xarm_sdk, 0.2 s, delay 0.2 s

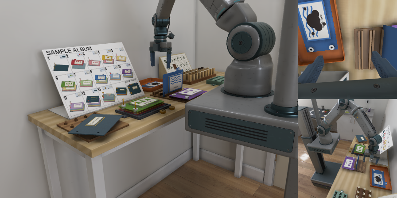R 574 -229 140, 3 0 -100, -100 3 -3, 92. Base. Camera -169 797 338, 60 -74 -29, -78 -62 -4
arm.set_servo_cartesian([574.0, -229.3, 140.0, -178.3, -0.1, -91.8])
arm.set_gripper_position(710)
base.move(0.0, 0.0, 0.0)

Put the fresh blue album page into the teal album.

arm.set_servo_cartesian([502.1, -202.7, 163.5, -178.3, 0.4, -92.8])
